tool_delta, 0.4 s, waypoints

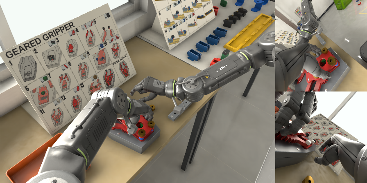R 7 651 600, -61 78 15, -75 -63 20, 16, tips 12 20 105, 12 59 106, 5 36 62, -8 33 55, -18 33 50. L 16 635 465, 1 100 1, -71 1 -70, 66, tips 13 0 104, 20 -79 105, 6 -79 106, -8 -34 55, -18 -32 50. Base. Camera 701, 1 72 69, 100 -1 0

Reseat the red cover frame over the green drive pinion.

R500500500500500500499t500500500i500500500m499500500r500500500l500500499 L500502488498500493500t500501500i500500500m500500500r500500500l500500500 B500500500
